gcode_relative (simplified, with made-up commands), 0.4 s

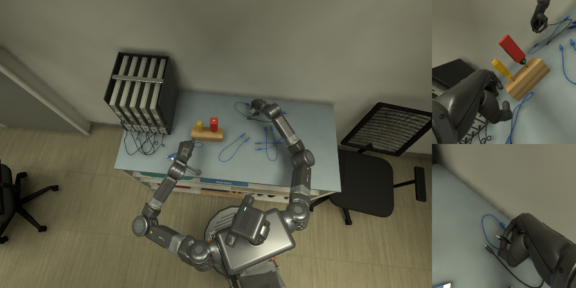R 696 -326 82, 8 21 -97, 98 -21 4, 0, tips 18 35 106, 19 55 108, 7 44 66, -9 40 59, -21 39 53. L 581 107 132, 38 -19 -91, -71 57 -42, 18, tips 17 -24 107, 17 -70 108, 7 -44 74, -10 -40 66, -22 -40 59. Base. Camera 120 141 1354, 33 -13 -93, -35 -94 1

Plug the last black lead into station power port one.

T1 G91 G1 X4.1 Y39.0 Z94.3 A7.2 B-4.8 C-2.5 S0.0
T1 M100 (middle) 0.1 1.1 -2.9
T1 M100 (ring) -0.2 0.7 -1.0
T1 M100 (little) -0.3 1.1 -1.2
T2 G91 G1 X0.0 Y0.0 Z0.0 A0.0 B0.0 C0.0 S18.1
